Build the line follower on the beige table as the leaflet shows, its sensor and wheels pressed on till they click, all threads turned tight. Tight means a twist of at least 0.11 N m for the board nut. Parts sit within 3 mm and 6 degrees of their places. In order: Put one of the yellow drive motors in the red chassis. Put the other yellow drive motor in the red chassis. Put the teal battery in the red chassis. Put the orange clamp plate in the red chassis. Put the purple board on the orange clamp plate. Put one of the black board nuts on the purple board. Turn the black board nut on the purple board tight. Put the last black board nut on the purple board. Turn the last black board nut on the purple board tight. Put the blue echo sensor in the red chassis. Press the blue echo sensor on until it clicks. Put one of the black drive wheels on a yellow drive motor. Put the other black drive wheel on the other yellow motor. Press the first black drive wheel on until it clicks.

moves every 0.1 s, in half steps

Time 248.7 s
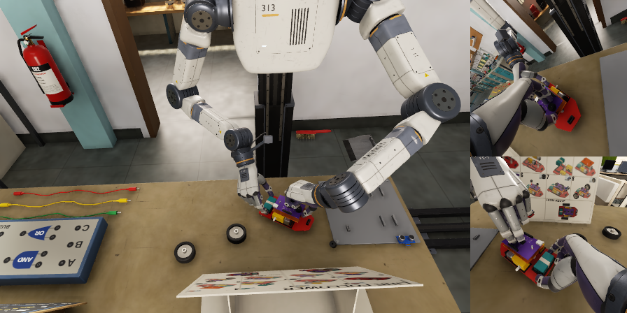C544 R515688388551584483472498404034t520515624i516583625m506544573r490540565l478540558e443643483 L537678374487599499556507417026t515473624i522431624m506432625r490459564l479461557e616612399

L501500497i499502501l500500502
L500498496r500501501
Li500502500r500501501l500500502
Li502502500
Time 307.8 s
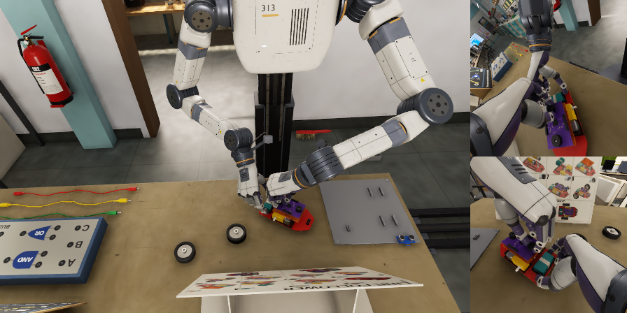C544 R515688388551584483472498404034t520514624i516582625m506544573r490540565l478540558e443643483 L525677383501600500593499464004t510467624i520441626m506455574r490459566l478461560e618619405

Lt499486498
Li501511497
Lt496498499i503500500
Lt495501499i505497500
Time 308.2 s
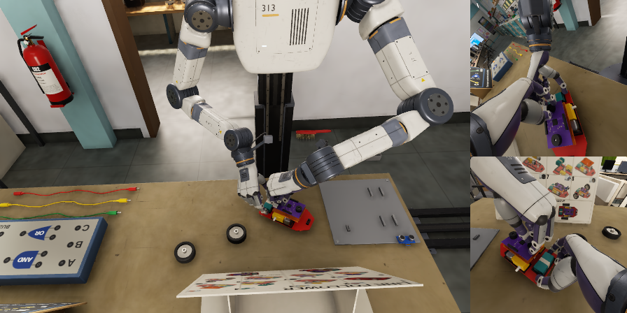C544 R515688388551584483472498404034t520514624i516582625m506544573r490540565l478540558e443643483 L525677383501600500593499464000t505463625i525445626m506455574r490459566l478461560e618619405

Lt496503500i504496500
Lt500505500i499494500
Lt507507500i492493500
Lt513507500i488493500
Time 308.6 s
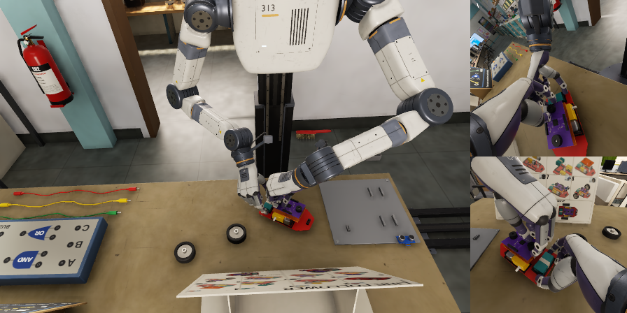C544 R515688388551584483472498404034t520514624i516582625m506544573r490540565l478540558e443643483 L524677383501600500593499464006t503468624i526438626m506455574r490459566l478461560e618619405

Lt513505500i489496500
Lt509499500i494502500
Lt504492499i498509499
Lt501487498i501513498
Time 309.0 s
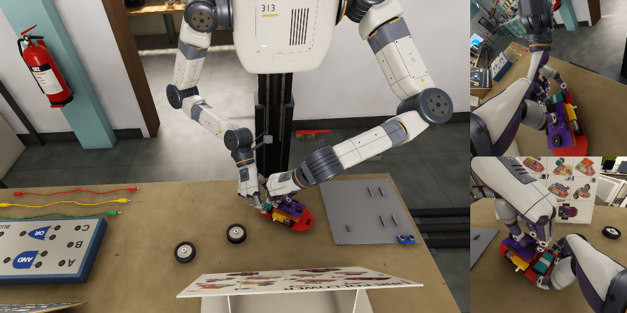C544 R515688388551584483472498404034t520514624i516582625m506544573r490540565l478540558e443643483 L524677383501600500593499464008t516469624i516438626m506455574r490459566l478461560e618619405

Lt498489498i502512498
Li502510497
Lt497490497i502510497
Lt497489497i503510497
